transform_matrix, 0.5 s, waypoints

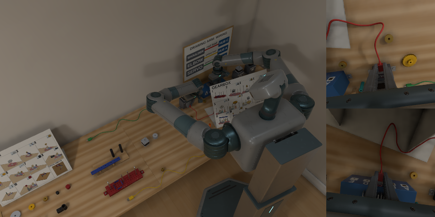R 684 -191 46, -8 -1 -100, -14 99 0, 16. L 646 61 49, 27 4 -96, -14 99 0, 16. Base. Camera -453 662 1435, 62 -23 -75, -41 -91 -6
right matrix: -0.986 -0.143 -0.083 0.684 -0.142 0.990 -0.015 -0.191 0.084 -0.003 -0.996 0.046; gripper: 0.016
left matrix: -0.952 -0.140 0.272 0.646 -0.134 0.990 0.042 0.061 -0.275 0.004 -0.961 0.049; gripper: 0.016
base: 0.000 0.000 0.000

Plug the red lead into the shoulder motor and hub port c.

right matrix: -0.988 -0.140 -0.066 0.697 -0.140 0.990 -0.007 -0.190 0.066 0.003 -0.998 0.047; gripper: 0.000
left matrix: -0.951 -0.138 0.277 0.658 -0.133 0.990 0.036 0.063 -0.279 -0.003 -0.960 0.049; gripper: 0.000
